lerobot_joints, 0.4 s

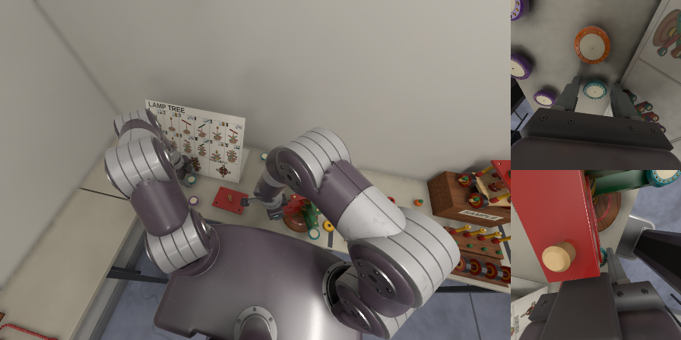R joints -50 20 56 92 -33 20 145, 280 10 108, 9 -18 -98, -89 -45 0, 39. L joints 42 47 52 58 17 32 -146, 363 412 17, 0 -21 -98, 100 2 0, 56. Torso joints 803. Base. Camera 7 20 863, 49 13 -86, 25 -97 0
{"right_j1.pos": -50.3, "right_j2.pos": 19.5, "right_j3.pos": 55.6, "right_j4.pos": 92.2, "right_j5.pos": -32.9, "right_j6.pos": 20.5, "right_j7.pos": 145.1, "right_grip.pos": 42, "left_j1.pos": 41.6, "left_j2.pos": 47.5, "left_j3.pos": 51.8, "left_j4.pos": 58.2, "left_j5.pos": 17.4, "left_j6.pos": 31.6, "left_j7.pos": -146.0, "left_grip.pos": 60, "t1.pos": 803.4, "forward.pos": 0.0, "left.pos": 0.0, "turn_left.pos": 0.0}

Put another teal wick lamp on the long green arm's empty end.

{"right_j1.pos": -50.3, "right_j2.pos": 19.7, "right_j3.pos": 55.5, "right_j4.pos": 92.1, "right_j5.pos": -32.8, "right_j6.pos": 20.5, "right_j7.pos": 145.0, "right_grip.pos": 31, "left_j1.pos": 41.7, "left_j2.pos": 47.6, "left_j3.pos": 51.8, "left_j4.pos": 58.2, "left_j5.pos": 17.4, "left_j6.pos": 31.7, "left_j7.pos": -146.0, "left_grip.pos": 33, "t1.pos": 803.3, "forward.pos": 0.0, "left.pos": -0.1, "turn_left.pos": 0.0}
